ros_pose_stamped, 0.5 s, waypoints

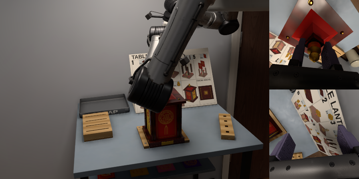R 364 -240 337, 34 -3 -94, 32 -94 14, 94. L 266 39 244, 0 0 -100, 41 91 0, 38. Base. Camera -89 939 593, 43 -82 -36, -89 -44 -6
right_pose: {position: {x: 0.3639, y: -0.2399, z: 0.3368}, orientation: {x: 0.970, y: 0.172, z: 0.168, w: 0.044}}
right_gripper: {position: 0.0940}
left_pose: {position: {x: 0.2660, y: 0.0394, z: 0.2445}, orientation: {x: 0.209, y: 0.978, z: 0.001, w: 0.000}}
left_gripper: {position: 0.0375}
base: {forward: 0.0000, left: 0.0000, turn_left: 0.000}

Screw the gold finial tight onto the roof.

right_pose: {position: {x: 0.3636, y: -0.2401, z: 0.3365}, orientation: {x: 0.970, y: 0.172, z: 0.168, w: 0.044}}
left_pose: {position: {x: 0.2664, y: 0.0393, z: 0.2450}, orientation: {x: -0.341, y: 0.940, z: 0.000, w: -0.001}}
base: {forward: -0.0001, left: 0.0002, turn_left: 0.000}
